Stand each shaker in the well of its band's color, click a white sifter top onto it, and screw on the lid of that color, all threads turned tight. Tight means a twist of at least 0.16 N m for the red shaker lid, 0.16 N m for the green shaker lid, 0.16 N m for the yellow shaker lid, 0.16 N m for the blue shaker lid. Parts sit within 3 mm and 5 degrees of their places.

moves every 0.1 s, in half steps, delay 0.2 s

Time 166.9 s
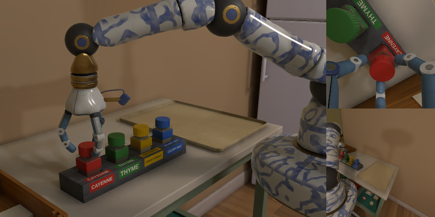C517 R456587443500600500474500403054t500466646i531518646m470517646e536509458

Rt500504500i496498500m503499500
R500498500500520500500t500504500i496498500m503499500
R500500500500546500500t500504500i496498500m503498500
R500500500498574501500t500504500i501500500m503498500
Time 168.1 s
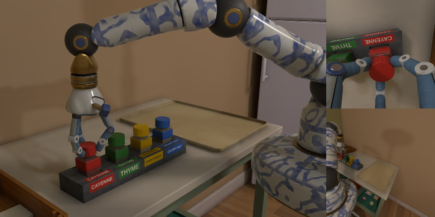C517 R456587443500600500401500483038t500475646i525513646m476513646e536510454

R500500500499608503500
R501500502499608503500
R500500500499610503500
R500500500499610503500
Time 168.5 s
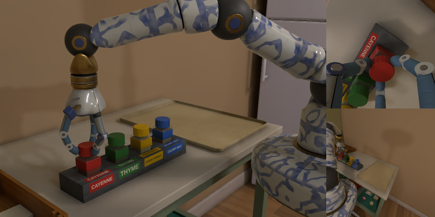C517 R456588443500600500421500561038t500475646i525513646m476513646e537511450

R500500500498610501500
R500500500498610501500i487495495m511497497
R500500500499610503500
R500500500499608503500
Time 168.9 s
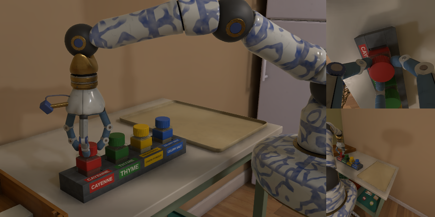C517 R456588443500600500503500600038t500475646i525513647m476513646e537511446

R500500500498608501500
R500500500500590500500i486498495m509495497
R501500502500566500500i484499495m507492497
R503500501501536502500i484502495m506490497
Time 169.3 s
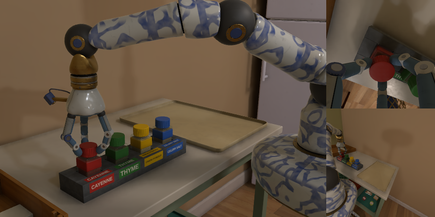C517 R456588443500600500574500568038t500475646i527510646m479518646e537513443

R503500501501514502500m505488497
Ri483504496
Rm505486497
R501500502500500500500t500505498i488501496m506491497
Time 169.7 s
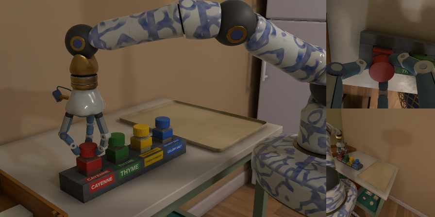C517 R456588443499600500587500549038t500475646i526509646m479518646e537513442

R501500502500494500500t500502499i495501499m502496499
R503500501500490500500t500499500i501500500m500501500
Ri501501500m499501500
R500500500500498500500t500499500i502502500m498501500
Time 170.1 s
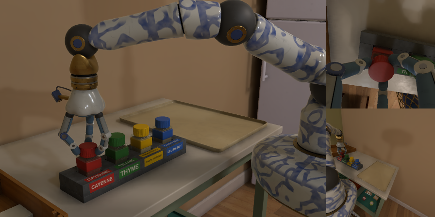C517 R456588443500600500585500553039t500474646i526509646m479518646e537513442

Rt500498500m498501500
Rt500495500i504504500m495502500
Rt500492500i504505500m494501500
Ri502506500m494499500
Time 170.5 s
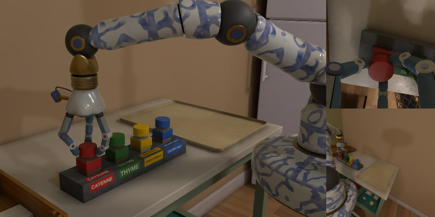C517 R456588443500600500584500554043t500472646i528510646m477519646e537513443

R500488500501496502500i501505500m495499500
R503468501500490506500t500498500e515478493
R509448501499482511500t500495500i504504500m494501500
R518432503498476513500t500490500i509506500m490504500
